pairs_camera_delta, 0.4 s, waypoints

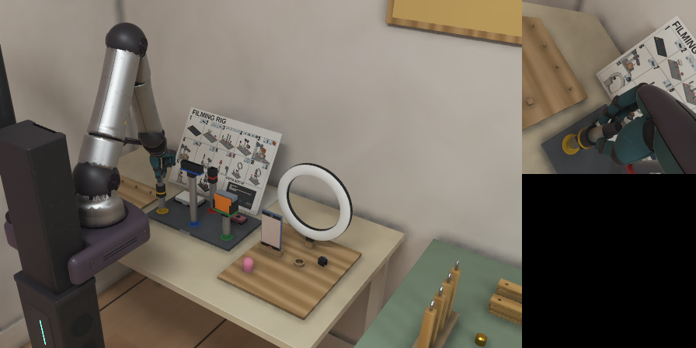R -343 5 1850, -2 87 49, 7 -49 87, 15, tips 14 29 124, 24 59 125, 6 59 125, -10 43 56, -22 42 51. Base. Camera 1781, 2 -88 -47

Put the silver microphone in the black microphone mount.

position x=+0 y=+0 z=+0 grip=+21 thumb thumb_x=+0 thumb_y=-9 thumb_z=+0 index index_x=+0 index_y=+12 index_z=+0 middle middle_x=+0 middle_y=+13 middle_z=+0 ring ring_x=+0 ring_y=+0 ring_z=+3 little little_x=+1 little_y=-2 little_z=+2 | base forward=+0 left=+0 turn_left=+0.0
